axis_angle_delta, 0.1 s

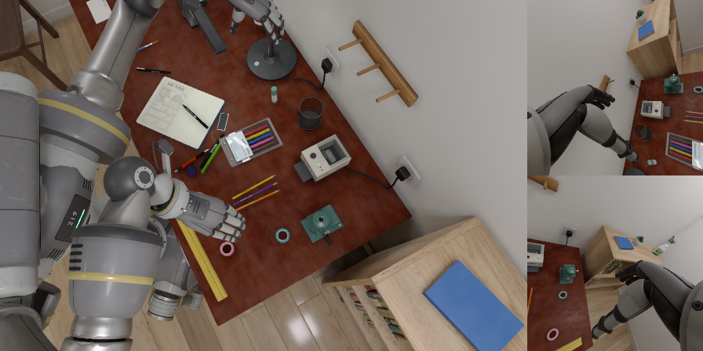R 423 85 501, 0 0 -100, 100 0 0, 81, tips 13 -10 103, 18 89 104, 3 90 105, -11 90 102, -24 88 86. L 382 472 532, 0 0 -100, -100 0 0, 81, tips 13 10 103, 18 -89 104, 3 -89 105, -11 -90 102, -24 -88 86. Camera 575 -9 1165, -13 28 -95, 96 29 -4

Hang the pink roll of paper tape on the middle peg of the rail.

stay
